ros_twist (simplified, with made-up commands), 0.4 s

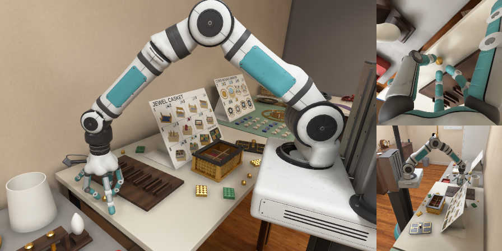R 626 163 32, 0 -1 -100, -35 -94 1, 30, tips 0 -23 146, 113 -37 129, 13 19 146, -14 19 147, -110 -36 132. Base. Camera 144 663 518, 35 -87 -35, -92 -38 5

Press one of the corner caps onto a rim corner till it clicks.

twist: {linear: {x: 0.001, y: 0.000, z: -0.028}, angular: {x: 0.00, y: 0.00, z: 0.00}}
gripper: {position: 0.030}
thumb: {thumb_x: 0.000, thumb_y: 0.000, thumb_z: 0.000}
index: {index_x: 0.000, index_y: 0.000, index_z: 0.000}
middle: {middle_x: 0.000, middle_y: 0.000, middle_z: 0.000}
ring: {ring_x: 0.000, ring_y: 0.000, ring_z: 0.000}
little: {little_x: 0.000, little_y: 0.000, little_z: 0.000}
cmd_vel: {linear: {x: 0.000, y: 0.000}, angular: {z: 0.000}}
